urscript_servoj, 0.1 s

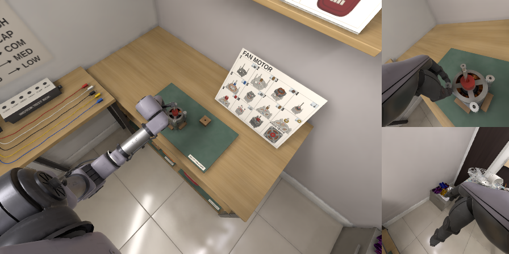R joints -3 7 135 -21 -100 67, 403 -362 247, 31 13 -94, 39 -92 0, 96, tips 15 -12 123, 26 105 124, 5 106 125, -16 106 122, -40 102 103. L joints -4 23 105 -3 -78 71, 448 448 103, 13 -15 -98, -50 -86 7, 3, tips 15 -34 124, 21 -58 125, 5 -44 71, -11 -40 63, -27 -37 57. Torso joints 480. Base. Head 43 63. Camera 206 43 833, 33 31 -89, 68 -73 0
servoj([-0.0516, 0.1243, 2.3499, -0.3677, -1.7494, 1.1638]) # right
rq_move(0) # right
set_thumb([0.015, -0.012, 0.123]) # right
set_index([0.026, 0.105, 0.124]) # right
set_middle([0.005, 0.106, 0.125]) # right
set_ring([-0.016, 0.106, 0.122]) # right
set_little([-0.040, 0.102, 0.103]) # right
servoj([-0.0704, 0.4068, 1.8335, -0.0518, -1.3550, 1.2345]) # left
rq_move(248) # left
set_thumb([0.015, -0.034, 0.124]) # left
set_index([0.021, -0.058, 0.125]) # left
set_middle([0.005, -0.044, 0.071]) # left
set_ring([-0.011, -0.040, 0.063]) # left
set_little([-0.027, -0.037, 0.057]) # left
set_torso([0.480])
set_base([0.000, 0.000, 0.0000])
set_head([0.7542, 1.1011])

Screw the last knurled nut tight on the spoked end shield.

servoj([-0.0507, 0.1238, 2.3489, -0.3702, -1.7487, 1.1629]) # right
servoj([-0.1495, 0.6015, 1.8633, 0.3149, -1.1258, 0.8669]) # left
rq_move(255) # left
set_thumb([0.016, -0.041, 0.122]) # left
set_index([0.020, -0.051, 0.123]) # left
set_middle([0.005, -0.044, 0.069]) # left
set_ring([-0.011, -0.040, 0.061]) # left
set_little([-0.027, -0.037, 0.055]) # left
set_base([0.000, 0.000, 0.0002])
